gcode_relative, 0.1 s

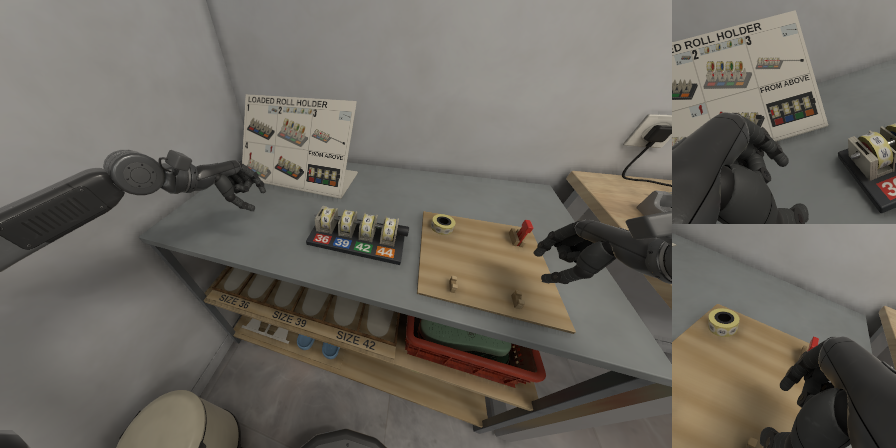R 493 -274 929, 12 31 -94, 99 -9 10, 25, tips 15 19 124, 15 75 126, 7 43 74, -10 40 65, -22 40 58. L 550 329 958, 20 -47 -86, -96 7 -26, 26, tips 15 -18 124, 15 -75 125, 7 -43 74, -10 -41 66, -21 -39 60. Base. Camera 163 22 1268, 71 20 -67, 23 -97 -4

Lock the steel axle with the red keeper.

T1 G91 G1 X21.1 Y-7.6 Z7.1 A-1.1 B-0.8 C-0.3 S25.7
T2 G91 G1 X0.0 Y0.0 Z0.0 A0.0 B0.0 C0.0 S25.4
